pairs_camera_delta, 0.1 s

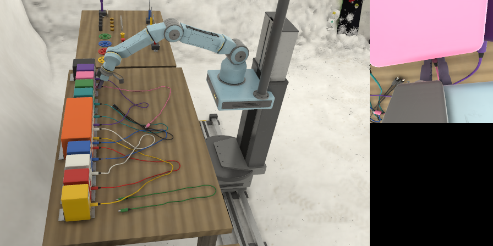R -456 -198 1955, -48 73 48, -16 -62 77, 11. Base. Camera 1138, 7 -78 -62

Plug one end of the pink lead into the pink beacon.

position x=-12 y=+0 z=-1 rotation rx=+0.0 ry=-0.3 rz=+0.3 grip=-11 | base forward=+0 left=+0 turn_left=+0.0
